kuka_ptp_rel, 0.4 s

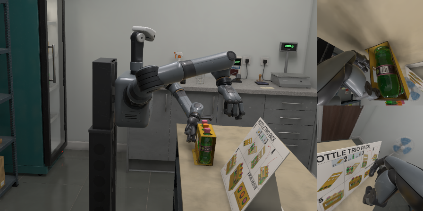R joints 113 99 -92 109 -102 104 -88, 485 -369 281, 0 1 -100, 37 -93 -1, 15, tips 17 25 108, 26 68 109, 6 44 75, -13 40 67. L joints 45 78 -79 125 -32 34 -74, 367 -9 95, 9 -98 16, 39 18 90, 57, tips 16 -9 124, 27 -82 125, 6 -83 125, -13 -40 66. Torso joints 614. Base. Camera 251 -1788 663, -4 97 -24, 100 6 4

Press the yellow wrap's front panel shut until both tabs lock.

R: PTP_REL {A1 0.00, A2 -0.03, A3 0.00, A4 -0.05, A5 0.00, A6 0.00, A7 -0.02}
R: GRIP(14.8)
L: PTP_REL {A1 0.47, A2 -0.46, A3 -1.31, A4 -0.59, A5 0.77, A6 -0.35, A7 -1.37}
L: GRIP(56.3)
